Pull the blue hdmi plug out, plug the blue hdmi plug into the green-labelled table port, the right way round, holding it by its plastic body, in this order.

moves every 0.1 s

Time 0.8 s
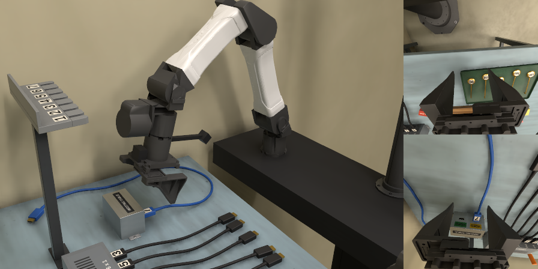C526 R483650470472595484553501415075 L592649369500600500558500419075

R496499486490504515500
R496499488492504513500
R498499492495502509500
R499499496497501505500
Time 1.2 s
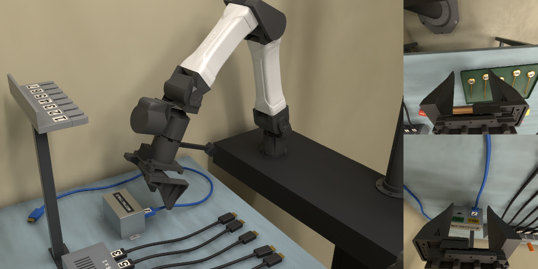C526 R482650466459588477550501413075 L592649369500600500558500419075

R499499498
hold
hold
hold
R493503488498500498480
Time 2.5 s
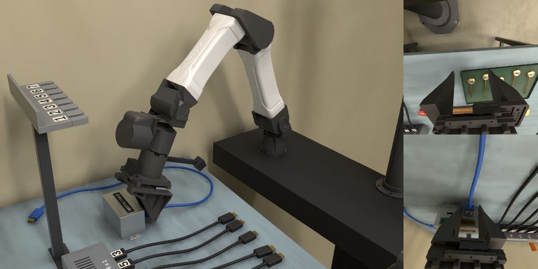C526 R476655458462588473550495414036 L592649369500600500558500419075

R499500499500500500464
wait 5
R512501507503499495500
R524502516507498490500
R534504525510498486500
R543504531512498483500
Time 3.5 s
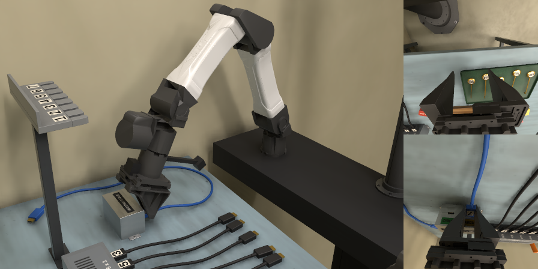C526 R477655459462589474551497414019 L592649369500600500558500419075

R550504535514498480500
R555505539515498479500
R556505540515498479500
R537503526510499486500
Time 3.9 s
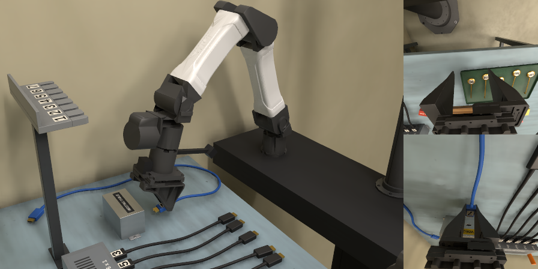C526 R488655467476596483552498414019 L592649369500600500558500419075

R509500505502500496500
R488498489496500505500
R479497482493500509500
R475496484492501510500
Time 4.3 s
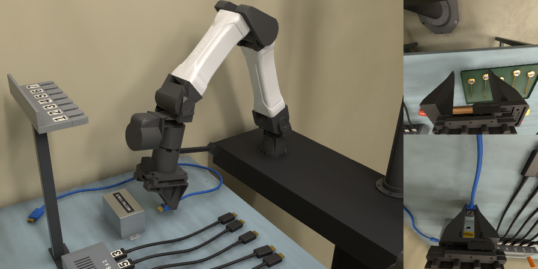C526 R487655466474595482551498414019 L592649369500600500558500419075

R478496496493501510500
R479497509494501509500
R479499517497498505500
R476499514498495503500
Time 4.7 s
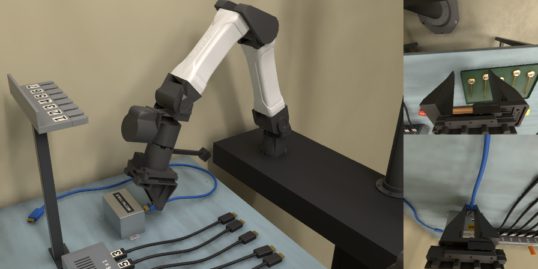C526 R479655467464590475552497415019 L592649369500600500558500419075

R479499508499495501500
R484500503
hold
hold
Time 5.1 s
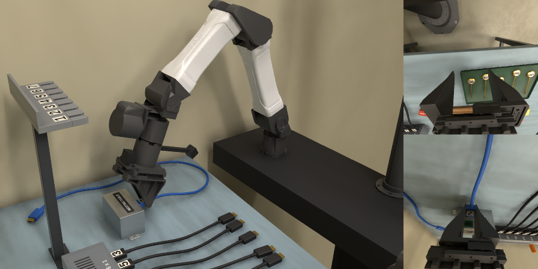C526 R473655469465589472556496417019 L592649369500600500558500419075

R498500501
hold
hold
hold
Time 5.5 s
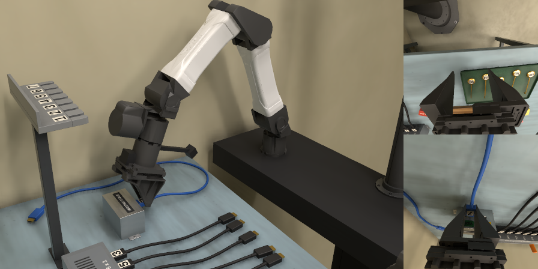C526 R472654469465589473555496417019 L592649369500600500558500419075

R498499502
R496496503499499501500
R489492497497500505500
R482489490495500508500
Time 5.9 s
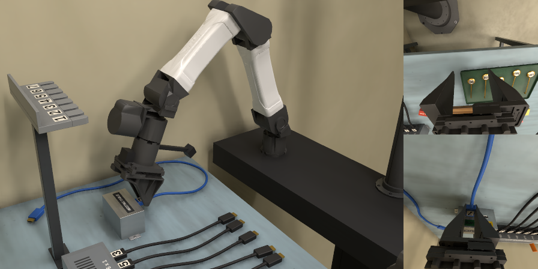C526 R471654470464589472556496417019 L592649369500600500558500419075

R482491490495500508500
R482492490
R481493492496500508500
R480492494497501509500
R477492499498502510500
R475491503499503510500
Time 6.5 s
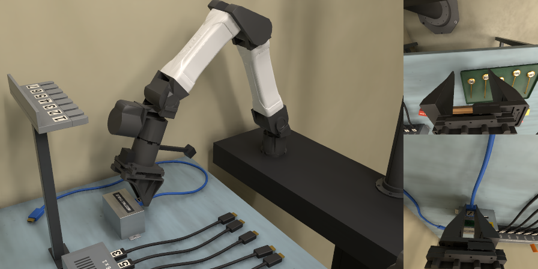C526 R471654471463589473555498417019 L592649369500600500558500419075

R476489502499503510500
R479488497
R483487491496500508500
R485487488495499507500
R485487488
R484487489495500507500
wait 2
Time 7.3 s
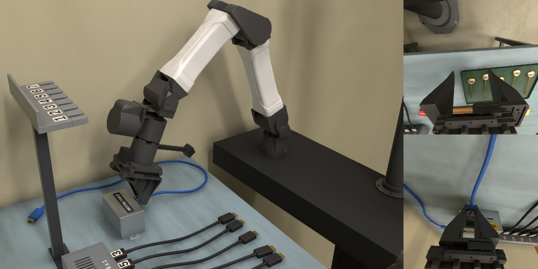C526 R470654472462589475554499416019 L592649369500600500558500419075

R497492493497500504500
R508496497499500501500
R512498496500498499500
R510499493499496498500
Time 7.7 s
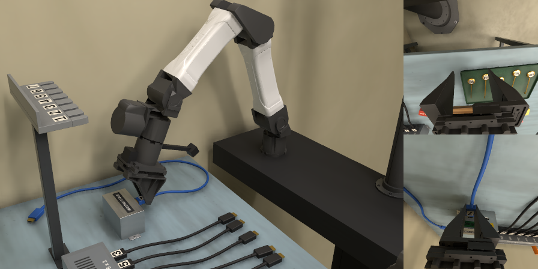C526 R473654471463589474555499417019 L592649369500600500558500419075

R502499495499497498500
R495499498
hold
R496500499
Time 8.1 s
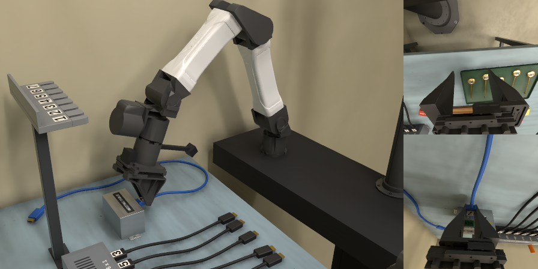C526 R473654470465589473557497418019 L592649369500600500558500419075

hold
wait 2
R497500501
R494499500499500501500
R487496494497500505500
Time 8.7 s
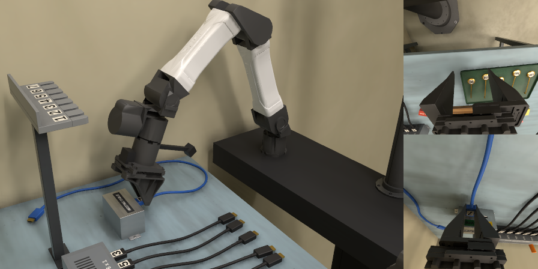C526 R472654470464589472556497417019 L592649369500600500558500419075

R482493488495499508500
R481494488
R480496489495500508500
R480496490496501508500
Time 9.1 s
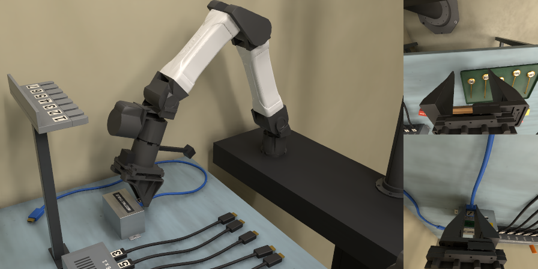C526 R471655470464589472557497418019 L592649369500600500558500419075

R479494493496501509500
R476492498498502510500
R474491501499503510500
R474491502499504510500
R476490500
R478489496497502509500
R480489494496501508500
R480489493
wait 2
R466476480491502515500
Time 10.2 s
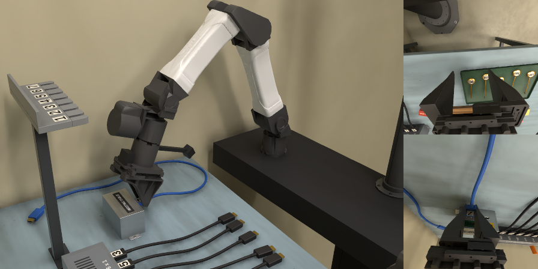C526 R471655471463589473556499417019 L592649369500600500558500419075

R452464468486503521500
R437452459482505527500
R425438452478505533500
R413424446475505540500
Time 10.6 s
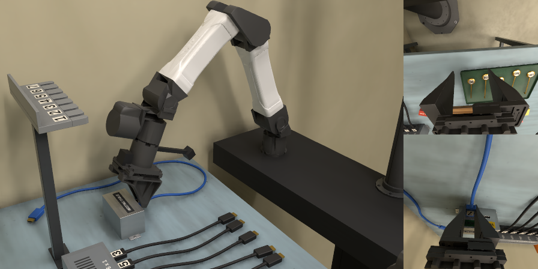C526 R470654469462588473553498415019 L592649369500600500558500419075

R402408440470504546500
R394392436467503552500
R386375430463502558500
R377358425459502564500
R372346422456502569500
R380359426460502564500
R390377432464502557500
R400395440468501551500
R411412447472501544500
R422428453477501538500
R433443460481501531500
R446457468485500524500
R460470476490500518500
R475481485494500511500
R489492495498500505500
R504501505502500498500
R515507513505500493500
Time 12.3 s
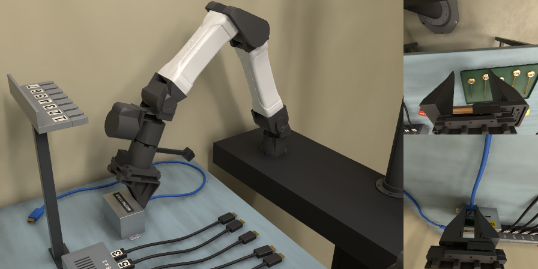C526 R470655469462589475551498414019 L592649369500600500558500419075

R509504508504499496500
R499499501501500500500
R497499500
hold
R498499500501499501500
hold
R497499501500500501500
hold
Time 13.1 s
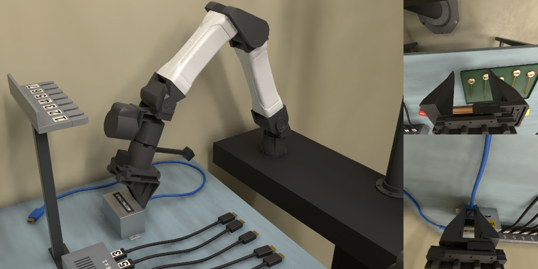C526 R469655469462589475551498414019 L592649369500600500558500419075

R498499500500500501526
hold
hold
hold
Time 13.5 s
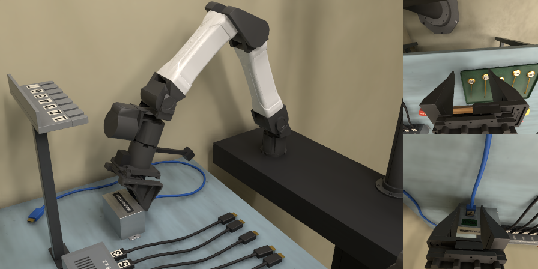C526 R469655469462589475551498414045 L592649369500600500558500419075

R498497501500499501515
R502489504
R509478508500500501515
R518464512
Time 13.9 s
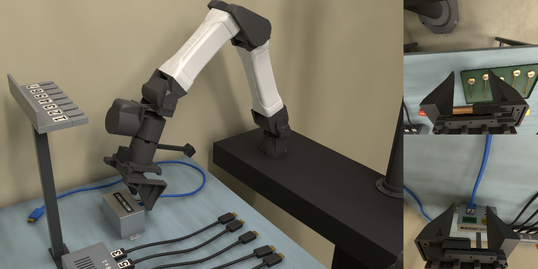C526 R471651470462589475552498414075 L592649369500600500558500419075

R524456516
R524457518
R521465516
R515481510
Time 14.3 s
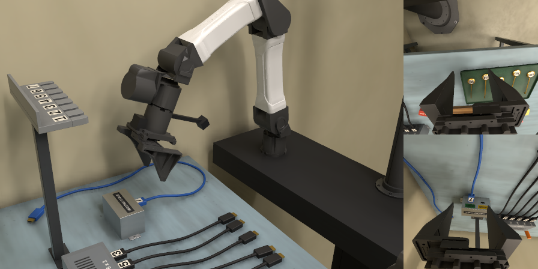C526 R479635475461588475552498414075 L592649369500600500558500419075

R508493505
hold
hold
hold
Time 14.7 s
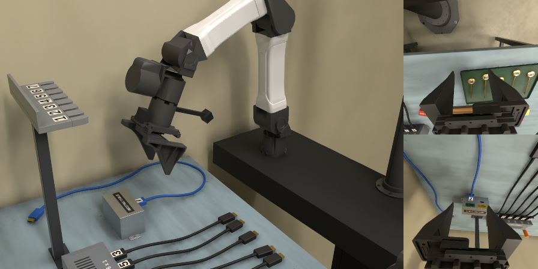C526 R480633476461589475552498414075 L592649369500600500558500419075

hold
hold
hold
hold
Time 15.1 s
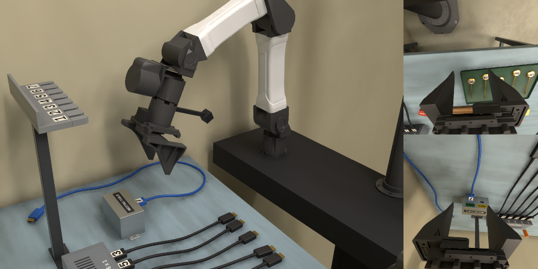C526 R480633476461589475552498414075 L592649369500600500558500419075

hold
hold
hold
hold
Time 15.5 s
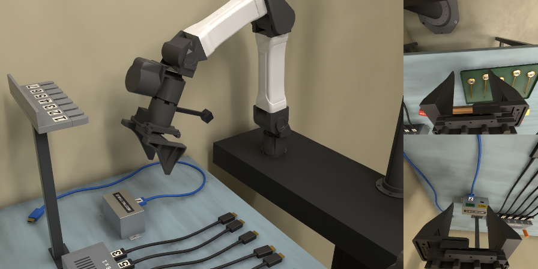C526 R480633476461589475552498414075 L592649369500600500558500419075

done
